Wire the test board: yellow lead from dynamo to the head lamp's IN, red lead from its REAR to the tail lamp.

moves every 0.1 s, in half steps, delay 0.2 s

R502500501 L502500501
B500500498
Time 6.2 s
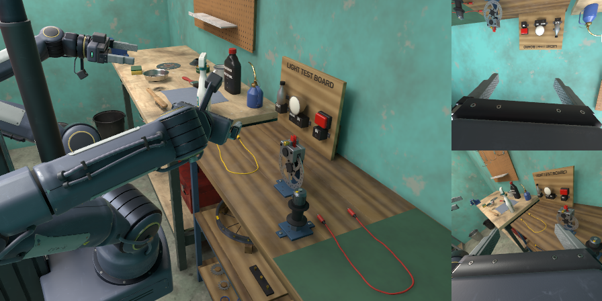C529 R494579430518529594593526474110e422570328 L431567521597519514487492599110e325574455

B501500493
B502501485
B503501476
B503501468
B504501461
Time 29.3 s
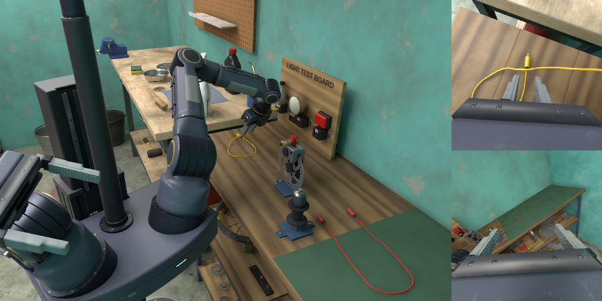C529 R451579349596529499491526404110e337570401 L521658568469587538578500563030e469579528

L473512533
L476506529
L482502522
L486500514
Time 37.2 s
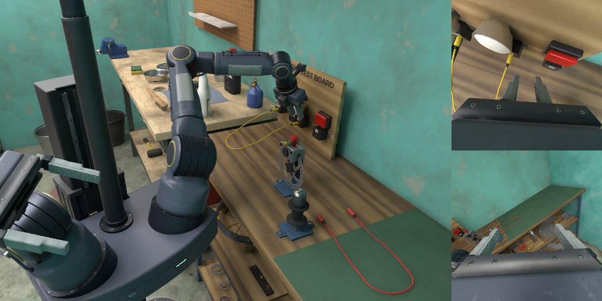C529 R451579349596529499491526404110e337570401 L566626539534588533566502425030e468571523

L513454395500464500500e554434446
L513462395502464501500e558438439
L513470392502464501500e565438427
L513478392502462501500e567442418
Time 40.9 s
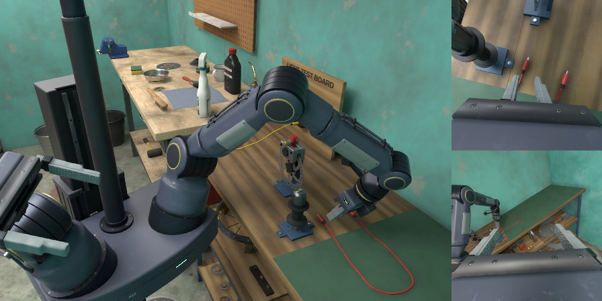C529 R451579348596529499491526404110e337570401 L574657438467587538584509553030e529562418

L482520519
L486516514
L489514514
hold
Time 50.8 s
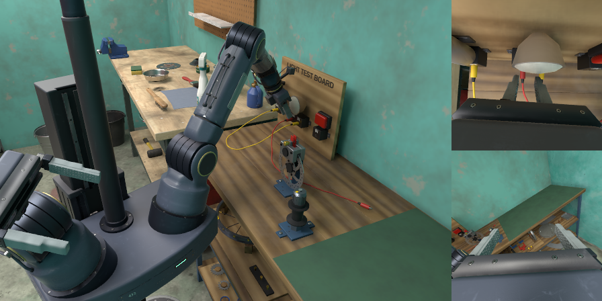C529 R451579349596529499491526404110e337570401 L561638567545588515533500405030e513551491

L529488389499544504500
L533492387499540504500
L536498390500536503500
L537504391500534503500
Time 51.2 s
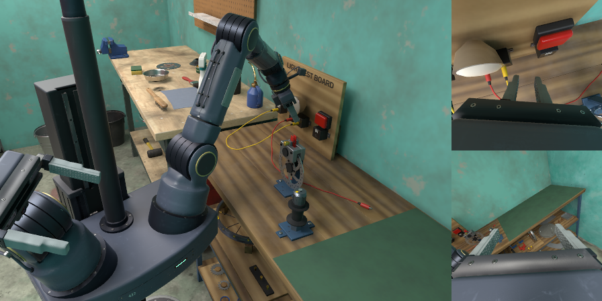C529 R451579348596529499491526404110e337570401 L567633542545590500499500400030e506543481

L539508395500530503500
L542512398499528502500
L545514397499526502500
L548518397500524503500
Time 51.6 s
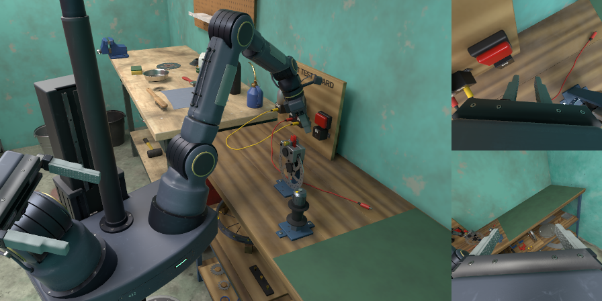C529 R451579348596529499491526404110e337570401 L575634520542590491477501403030e503541477

L547518401500522503500
L548520400500522503500
L548522403500520500500
L550522404500518500500
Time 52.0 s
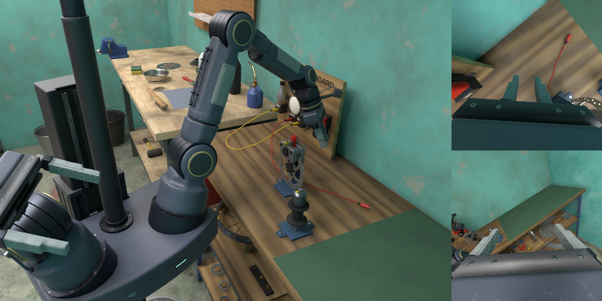C529 R451579348596529499491526404110e337570401 L583637502538591484462500407030e505542477

L548522403502518501500
L550522404502520501500
L548522403500520500500
L546530411500518500500
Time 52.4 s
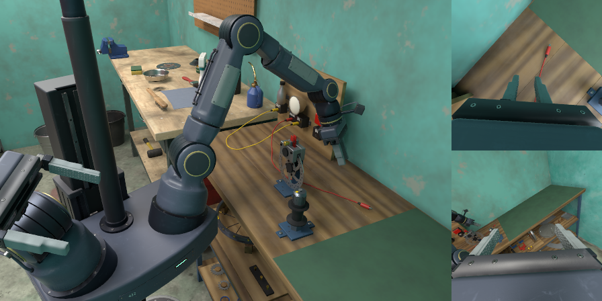C529 R451579348596529499491526404110e337570401 L594642482535592480450500413030e511544477

L539542424500518500500
L528550443502518501500e552534503
L516546471500514500500e538530508
L506532489500508500500e522520508
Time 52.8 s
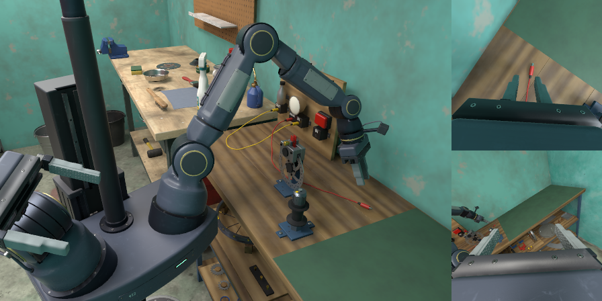C529 R451579348596529499491526404110e337570401 L604650462531592475437500422030e524551476

L500514497e509508502
hold
hold
hold
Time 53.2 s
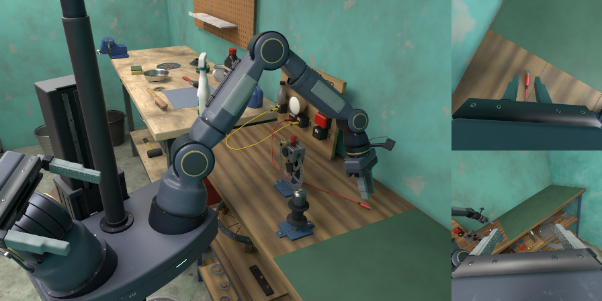C529 R451579348596529499491526404110e337570401 L606656460529592474433500426030e527554477

L499498502
L497498503
hold
hold
hold
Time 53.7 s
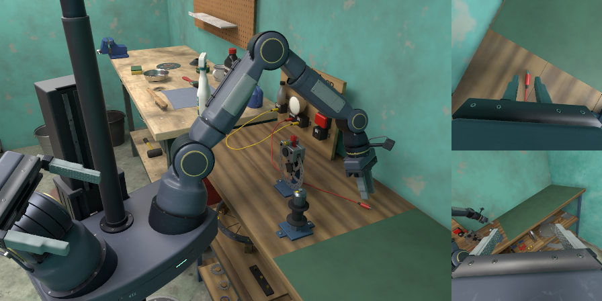C529 R451579348596529499491526404110e337570401 L605656460529592474433500426030e527554477

L497514500
L494528498500502500500
L494536498
L496534499
L496528499
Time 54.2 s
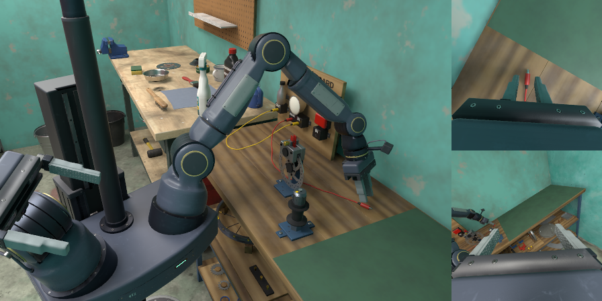C529 R451579348596529499491526404110e337570401 L605660460529592474433500426030e528555477

L496522499
hold
L500502500
hold
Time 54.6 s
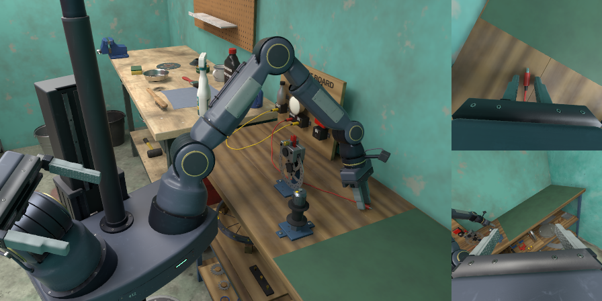C529 R451579348596529499491526404110e337570401 L604666460529592474433500426030e531557478

L498500499500500500470
hold
hold
hold
hold
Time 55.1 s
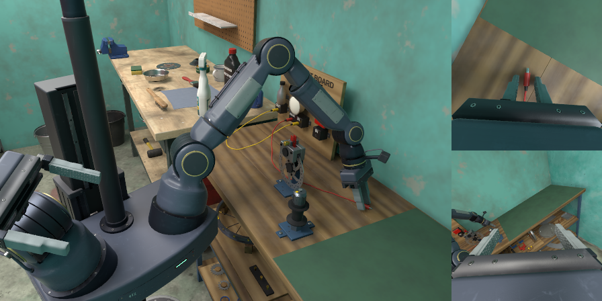C529 R451579348596529499491526404110e337570401 L604666460529592474433500426021e531558478

L500498500
hold
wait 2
L497478500500498500500
L496458505500494500500
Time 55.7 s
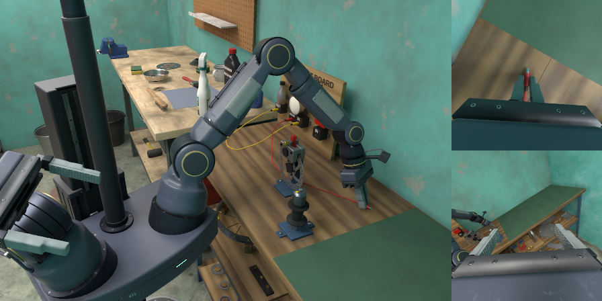C529 R451579348596529499491526404110e337570401 L604666460529592474433500426011e531558478

L488436524500488500500
L479432548500484500500
L468440574500482500500
L461458589500484500500
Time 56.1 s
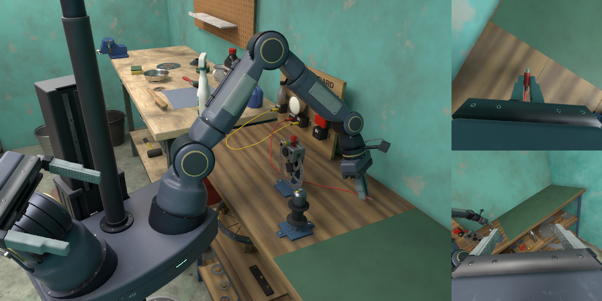C529 R451579348596529499491526404110e337570401 L603656463530592475437500422011e526554477

L455468600500484500500
L452470603500480500500
L452476600502474501500
L448478602502466501500
